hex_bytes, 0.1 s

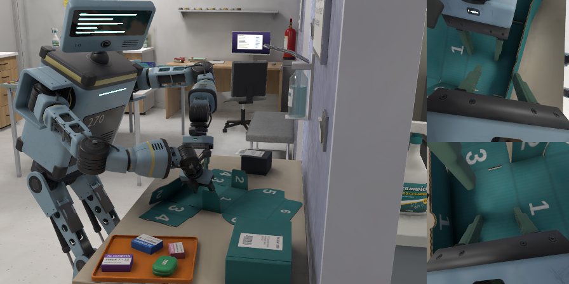R -27 652 1601, 27 80 53, 90 -1 -44, 65. L -57 582 1664, -3 94 -35, -89 13 43, 66. Base. Camera 672, 0 28 96, 100 -1 0

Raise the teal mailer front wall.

8008008008008008006787CF84777B7EB7AB68A670800800800
